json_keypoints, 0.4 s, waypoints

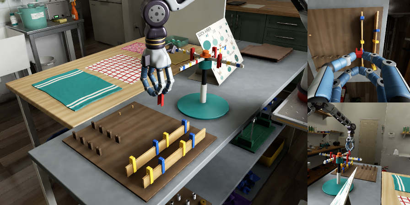R 610 500 1102, 0 1 -100, -100 0 0, 11, tips 18 -12 145, 18 15 146, -18 4 142, -18 -5 143. Base. Camera 80 1076 1499, 60 -63 -49, -74 -67 -4
{"arm": {"points": [609.8, 498.5, 1221.8, 624.9, 499.6, 1101.7, 594.1, 499.7, 1101.8], "thumb": [18.1, -12.2, 145.4], "index": [18.4, 14.6, 145.9], "middle": [-18.4, 3.9, 142.3], "ring": [-18.4, -5.2, 142.5]}, "base": [0.0, 0.0, 0.000]}

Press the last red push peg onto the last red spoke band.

{"arm": {"points": [630.2, 379.3, 1303.8, 639.9, 379.2, 1183.8, 619.9, 379.4, 1183.8], "thumb": [18.3, 19.4, 125.7], "index": [18.4, -30.1, 114.4], "middle": [-18.4, -31.1, 116.0], "ring": [-18.4, 30.2, 116.0]}, "base": [0.0, -0.1, 0.000]}
